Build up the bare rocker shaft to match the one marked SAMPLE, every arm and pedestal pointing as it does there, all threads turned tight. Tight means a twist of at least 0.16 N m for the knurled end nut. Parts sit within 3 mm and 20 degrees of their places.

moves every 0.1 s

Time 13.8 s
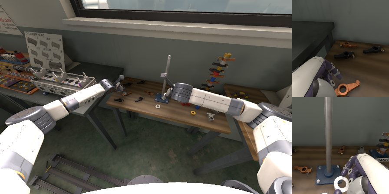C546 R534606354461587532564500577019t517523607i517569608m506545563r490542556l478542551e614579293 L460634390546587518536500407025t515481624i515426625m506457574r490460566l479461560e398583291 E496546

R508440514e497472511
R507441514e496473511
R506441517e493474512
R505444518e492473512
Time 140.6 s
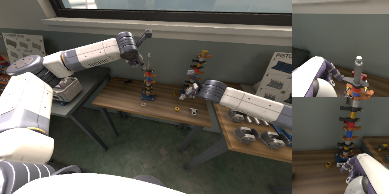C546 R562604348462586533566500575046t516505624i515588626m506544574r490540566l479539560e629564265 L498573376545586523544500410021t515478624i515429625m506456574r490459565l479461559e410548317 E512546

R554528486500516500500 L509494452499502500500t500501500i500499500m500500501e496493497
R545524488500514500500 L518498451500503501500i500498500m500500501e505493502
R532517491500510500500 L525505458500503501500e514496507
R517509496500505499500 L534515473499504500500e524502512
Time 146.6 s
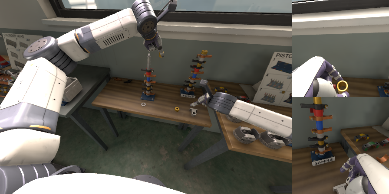C546 R579613344469587539579500561046t516505624i515588626m506544574r490540566l479539560e635568253 L520552378549587510520500402010t515471624i515437625m507455563r490457556l478458551e428536322 E512546

L457486522
L464495522
L472501519
L486502510
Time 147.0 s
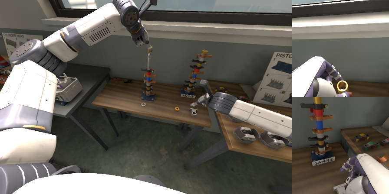C546 R579613344469587539579500561046t516505624i515588626m506544574r490540566l479539560e635568253 L506550386549587510520500402010t515471624i515437625m507455563r490457556l478458551e419538320 E512546

L495501503
hold
hold
L501506500
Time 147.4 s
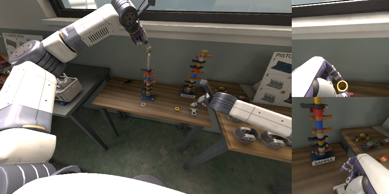C546 R579613344469587539579500561046t516505624i515588626m506544574r490540566l479539560e635568253 L506550387549587510520500402010t515471624i515437625m507455563r490457556l478458551e418538320 E512546

L501513501
L500519501
L500522500t503487496i502512496
L500526499e494510499
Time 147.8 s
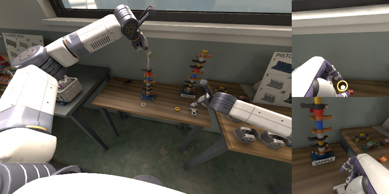C546 R579613344469587539579500561046t516505624i515588626m506544574r490540566l479539560e635568253 L506559387549587510520500402010t516471624i515437625m507455563r490457556l478458551e417542320 E512546

L500528500e494510499
L500534500e493515499
L500539500e495519500
L500534500e495515499
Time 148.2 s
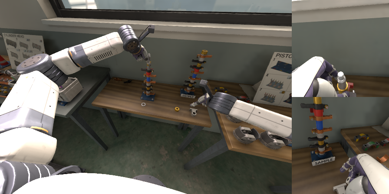C546 R579614344469587539579500561046t516505624i515588626m506544574r490540566l479539560e635567253 L506573387549587510520500402010t517471624i515436625m507455563r490457556l478458551e415547320 E512546

L500524500t501491498i501510498
L500511500t500497499i500503499
L500505500t500501500i500499500
Lt500503500i500497500
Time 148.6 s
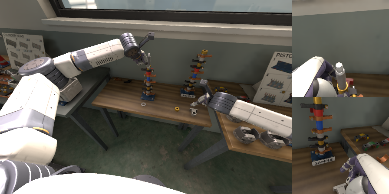C546 R579613344469587539579500561046t516505624i515588626m506544574r490540566l479539560e635567253 L506578387549587510520500402012t516473624i515435625m507455563r490457556l478458551e414550320 E512546

Lt500505500i500495500
Lt499506500i500494500m500501505r500502504l500501501
Lt499504500m500502507r500501504l501502505
Lm500501507r500502507l500501504
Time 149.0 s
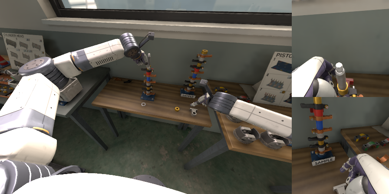C546 R579613344469587539579500561046t516505624i515588626m506544574r490540566l479539560e635567253 L506578387549587510520500402020t516478624i515429625m507457569r490459560l478460554e414550320 E512546

Lm499500506
Lr500500503l500500502
Lr500500502
L498499499m500500501r500500502
L491494498r500500502l500500502
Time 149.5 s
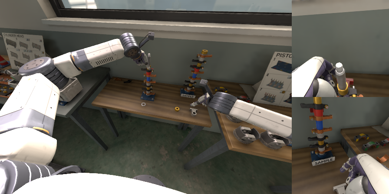C546 R579613344469587539579500561046t516505624i515588626m506544574r490540566l479539560e635567253 L506578387549587510520500402021t515478624i515428625m506457573r490460565l478460557e414550320 E512546

L481488496
L471486496500498500500
L463487498500495500500l501500501
L459495504500489500500e478497487
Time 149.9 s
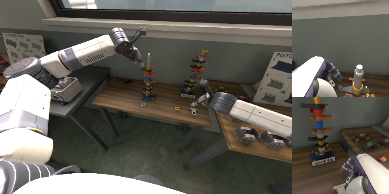C546 R579613344469587539579500561046t516505624i515588626m506544574r490540566l479539560e635567253 L495572386548587512523500403021t515478624i515428625m506457574r490459566l478460559e406549315 E512546

L458503510500483500500e484498490
L458514515500477500500l500501501e489501493
L456521518500474500500
L457526519500473500500
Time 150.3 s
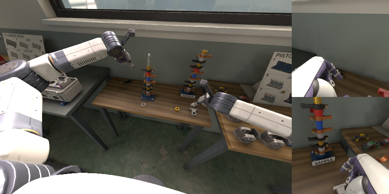C546 R579613344469587539579500561046t516505624i515588626m506544574r490540566l479539560e635568253 L477577392543586526551500414021t515478624i515428625m506457574r490459566l479461560e400550312 E512546

L456527520500472500500
L458528521500472500500
L458529521500473501500
L457530522500473501500e510508507
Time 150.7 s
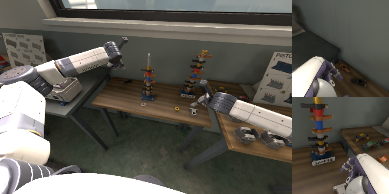C546 R579613344469587539579500561046t516505624i515588626m506544574r490540566l479539560e635568253 L458589401530586540581500441021t515478624i515428625m506457574r490459566l478461560e401555313 E512546

L457529522500473500500e511507507
L458527522500474500500e515509509
L460526522500476501500e517509510
L468521519500481501500
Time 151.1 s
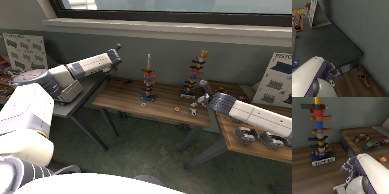C546 R579614344469587539579500561046t516505624i515588626m506544574r490540566l479539560e635568253 L439601411513587548597500475021t515478624i515428625m506457574r490459566l478461560e407558316 E512546

L477514514500487500500
L488506508
L496502502
hold
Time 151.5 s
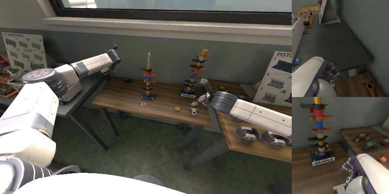C546 R579612344469587539579500561046t516505624i515588626m506544574r490540566l479539560e635567253 L433604414507587549599499486021t515478624i515428625m506457574r490459566l478461560e410559318 E512546

hold
B500501499
B500508491
B500521477
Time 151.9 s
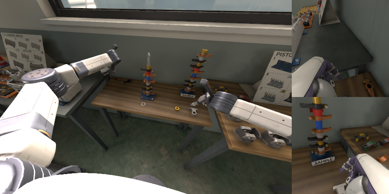C546 R579613344469587539579500561046t516505624i515588626m506544574r490540566l479539560e635567252 L433603414507587549599500486021t515478624i515428625m506457574r490459566l478461560e409559318 E512546

B500536461
B499547448
B496555439
B494558436
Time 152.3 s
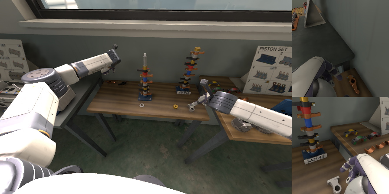C546 R579613344469587539579500561046t516505624i515588626m506544574r490540566l479539560e635567252 L433604414507587549599499486021t515478624i515428625m506457574r490459566l478461560e410559317 E512546

B492557437
B490549444
B490539454
B492526469
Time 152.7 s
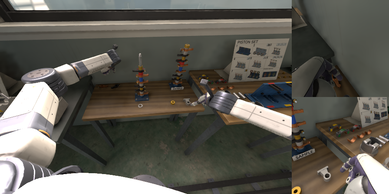C546 R580612344470587539579500561046t516505624i515588626m506544574r490540566l479539560e636567253 L433604414508587549599499486021t515478624i515428625m506457574r490459566l478461560e411559318 E512546

B496512485
hold
hold
hold
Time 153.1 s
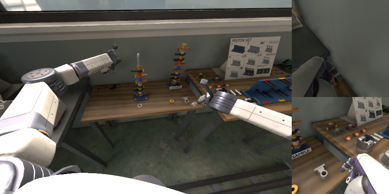C546 R579613344469587539579500561046t516505624i515588626m506544574r490540566l479539560e635567252 L433604414507587549599500486021t515478624i515428625m506457574r490459566l478461560e409559317 E512546

hold
hold
hold
hold
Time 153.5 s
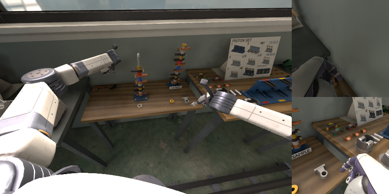C546 R579612344469587539579500561046t516505624i515588626m506544574r490540566l479539560e635567253 L433604414507587549599499486021t515478624i515428625m506457574r490459566l478461560e410559317 E512546

R501503505499495499500 L500510500t500503500i500497500
R501505510498489498500 L500521500
R501509516497483497500 L500536501500500501500i500498500
R501512521496478496500 L501546501
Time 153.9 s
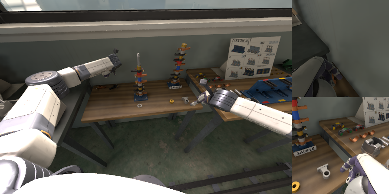C546 R580615347467589532569500572046t516505624i515588626m506544574r490540566l479539560e635567253 L433612415507587549599500486025t515481624i515425625m506457574r490459566l478461560e411563318 E512546

R501514524496475495500 L501548500e508519502
R501514525496474494500 L501545499e507517500
R502514525497474494500 L499535499e506514500
R501514525498474494500 L499525499
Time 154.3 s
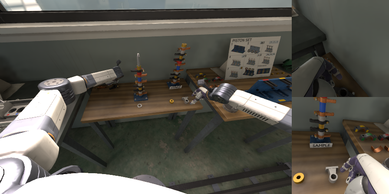C546 R580621357465593514538501592046t516505624i515588626m506544574r490540566l479539560e633566258 L433630414506587549599500486025t515481624i515425625m506457574r490459566l478461560e414570318 E512546

R501515525499475494500 L500513500
R501514524499477494500
R501513522500480495500 L500500500
R501513520501482495500e485503521
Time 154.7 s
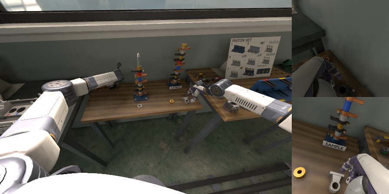C546 R580627366470595501506501600046t516505624i515588626m506544574r490540566l479539560e627566267 L433634414507587549599500486025t515481624i515425625m506457574r490459566l478461560e414572318 E512546

R501516515501486496500
R500516510501491497500
R500511504
hold
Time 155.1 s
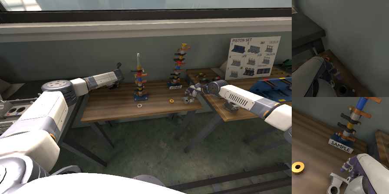C546 R580633371474597498491500600046t516505624i515588626m506544574r490540566l479539560e623569272 L433633414507587549599500486025t515481624i515425625m506457574r490459566l478461560e414572318 E512546

R501500500500500500500
hold
hold
L497508501
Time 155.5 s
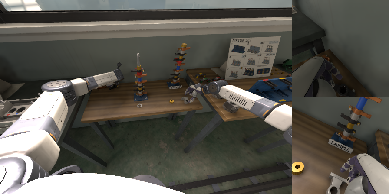C546 R581633371474597498491500600046t516505624i515588626m506544574r490540566l479539560e623569272 L433633414507587549599500486025t515481624i515425625m506457574r490459566l478461560e414572318 E512546

L495515501
L496519501
L498517501t500495500i500504500
R500500500 L500512500
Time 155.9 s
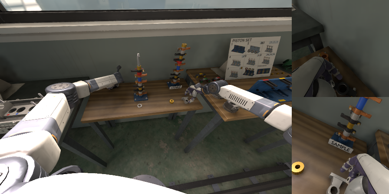C546 R581633371474597498491500600046t516505624i515588626m506544574r490540566l479539560e623569272 L431640415507587549599500486024t515480624i515426625m506457574r490459566l478461560e416575318 E512546

L500505500i500504500
L500502500t500497501i500504500
Li500504500
Lt500497500i500504500
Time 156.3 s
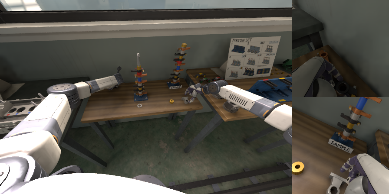C546 R581633371474597498491500600046t516505624i515588626m506544574r490540566l479539560e623569272 L432641415507587549599500486017t515476625i516431625m506457574r490459566l478461560e416576318 E512546

Lt500501500i500505500
hold
Lt500495499i500503499
Lt501486497i501509497m500500498r500500498l501499498
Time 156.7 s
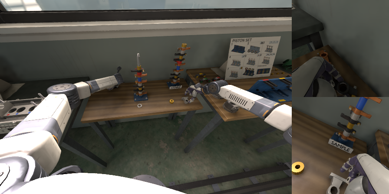C546 R581633371474597498491500600046t516505624i515588626m506544574r490540566l479539560e623569272 L431641415507587549599500486015t515475624i516434625m506457574r490459566l479461560e416576318 E512546

L500499500t501480495i502515495m500500497r500500497
L500492500t501480495i502517495m500500497l501500497
L501482499500501499500m500500497r500500497l500500497
L506472492500502499500m500500497r500500497e485484497
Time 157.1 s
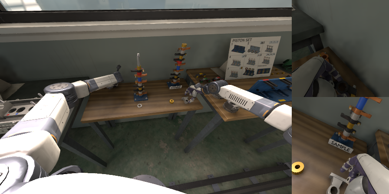C546 R581633371474597498491500600046t516505624i515588626m506544574r490540566l479539560e623569272 L432637414508587549599500485012t515472624i515434625m506457570r490460562l479461556e415575317 E512546

L512465485500503500500t502482495m500500497r500500497l500500498e482481496
L518458482500504500500i503518494m500500497r500500497l501499498e483480496
L524451483500505500500e486479496
L527446486500506500500m500500497r500499497l500499498e492478499
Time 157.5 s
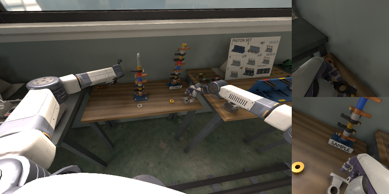C546 R581633371474597498491500600046t516505624i515588626m506544574r490540566l479539560e623569272 L440619407511586549598500479012t515473624i515434625m506457566r491460559l479460554e408566316 E512546

L528443490500507500500e498476502
L528441493500507500500e501475503
L529442494500507500500m500499498r499499499l500499498
L529443495499506500500
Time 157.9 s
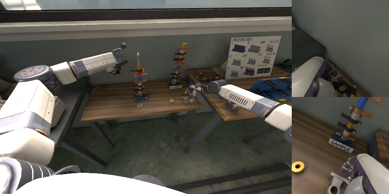C546 R581632371474597498491500600046t516505624i515588626m506544574r490540566l479539560e623569272 L452594404515586548595500470013t515473624i515434625m506456563r490458557l478459551e408556317 E512546

L528442496500506500500
L528444495500507500500m500499500r500499499e512476505
L529444494500508500500e514473505
L531447492500508500500e515473504
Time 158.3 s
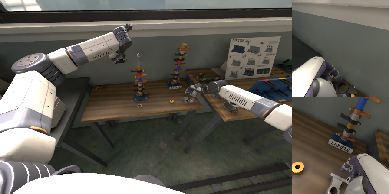C546 R581633371474597498491500600046t516505624i515588626m506544574r490540566l479539560e623569272 L464572402520587546592500460013t515473624i515434625m506455563r490457556l478458551e413547319 E512546

L532450489500508500500
L534454485500510500500
L534461482500511500500
L535470477500512500500
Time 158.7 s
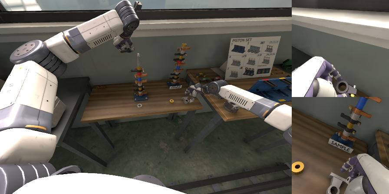C546 R581633371474597498491500600046t516505624i515588626m506544574r490540566l479539560e623569272 L479553395526587543585500447013t515473624i515434625m506455563r490457556l478458551e419538320 E512546

L535479473500513500500e507488500
L530490473500512500500e502492499
L523497477500510500500
L512501487
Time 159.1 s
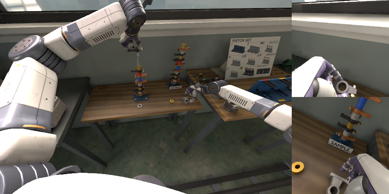C546 R581633371474597498491500600046t516505624i515588626m506544574r490540566l479539560e623569272 L490550384532587538576501435013t515473624i515434625m506455563r490457556l478458551e421535320 E512546

hold
hold
L500500500
R500501500 L500500499500501500500
R500507503 L500504500500503500500
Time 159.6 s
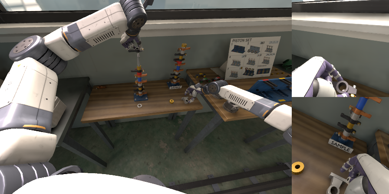C546 R581633371474597498491500600046t516505624i515588626m506544574r490540566l479539560e623569272 L491550384533587538575500434013t515473624i515434625m506455563r490457556l478458551e421535320 E512546

R499514505 L500509500500504500500
R499518504500501500500 L500515501
R499517502t500505500i500496500 L499518500
R500512500 L500520499
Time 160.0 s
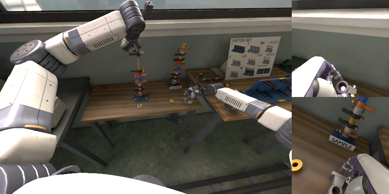C546 R580640373474597498492500600044t516507624i515587626m506544574r490540566l479539560e621572273 L491556384534587536573500432013t515473624i515434625m506455563r490457556l478458551e419538320 E512546

R500505500500500500500i500496500 L500521499
Rt500504500i500496500 L500526500
R500500500i500496500 L499530500e496511500
Rt500504500i500496500 L499525499
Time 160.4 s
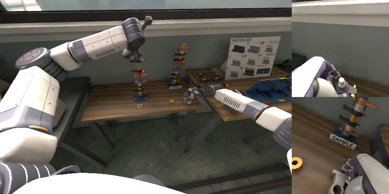C546 R580641373474597498492500600036t515512624i515581626m506544574r490540566l479539560e620573274 L491567384534587537573500432013t516473624i515434625m506455563r490457556l478458551e417543320 E512546

Rt500499500i500495500 L500517499t501486496i502513496
Rt500502500i500497500 L500510500t500495499i501505499
Rt500510499i501491499m500500498r500501498l500500498 L499505500t500501500i500499500
Rt500519498i501485498m500500497r500500497 Lt500503500i500497500
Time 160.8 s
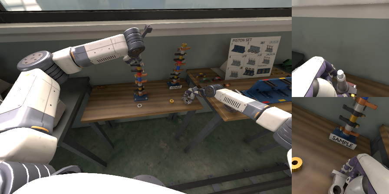C546 R580641373474597498492500600035t515512624i515579626m506544574r490540566l479539559e620573274 L491572384534587537573500432015t516474625i515433625m506455563r490457556l478458551e417546320 E512546

Rt501520497i502483497m500500497r500500497l500500497 L500500499t500505500i500495500
R500497500t502521497i502480496m500500497r500500497 Lt500507500i500493500m500501505r500500503l500502504
R500492500m500500497r500500497l501501498 Lt500505500i500495500m500500506r500501504l500501503
R500487500m500500497r500500497l501501498 Li500498500m500500506r500502507l500502505
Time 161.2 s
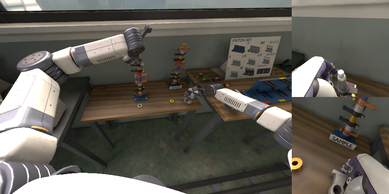C546 R580639373474597498492500600033t515514624i516578625m507544569r490540562l479540556e621573274 L491572384534587537573500432025t516480625i515426625m506455567r490458559l478460553e417546320 E512546

R500484500m500500497r500500497l500501498 Lm500500505r500501504
R500485500 Lm500501505r500499503l500500502
R500488500m500500497r500501497l500500498 Lr500500502l501500502
Lr500500502
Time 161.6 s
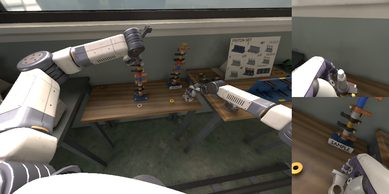C546 R580634373474597498492500600033t515513624i515578625m507544566r490540559l479541553e622570273 L491572384534587537573500432025t515481625i515426625m506456573r490459563l478460557e417546320 E512546

Rm500500497r500501498l500501498 Ll500500502
Lr500501501l500500502
Lr500501501
R498498500m500501499r499501499l500500499 L499499500r500501501
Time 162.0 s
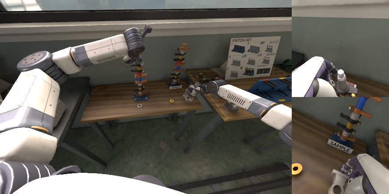C546 R580633373474597498492500600033t515513624i515578625m507544563r490541557l478542552e622570273 L491572384534587537573500432025t515481625i515426625m506456574r490460565l478461559e417546320 E512546

R492490500e500491502 L498492498
R483479499 L495484495t500499500
R472466499500499500500 L487481487
R465457498 L477483479500501500500
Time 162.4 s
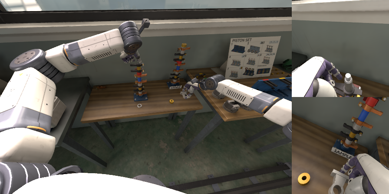C546 R572623372474597498491500600033t515513624i515578625m507545562r490542556l478542551e621565274 L487566380534587537573500432024t516481625i515426625m506456574r490460566l478461560e414544319 E512546

R461451499500499500500 L466488477500506499500
R460451499e491474512 L456494479499511500500e448502469
R458451500500499500500e487473515 L447500483499516500500
R458451501e483474517 L445503488500518500500
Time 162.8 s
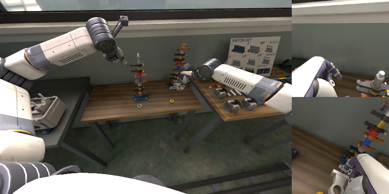C546 R555603372474597498490500600033t515513624i515578625m507545562r490542556l478542551e618555279 L469564372540587530560500420024t516480625i515426625m506456574r490460566l478461560e395545307 E512546

R458450502500499500500e481475516 L453505492500517500500
R459451502 L466504496500513500500
R461452503499499500500 L483502500500507500500
R460451506 L494500501
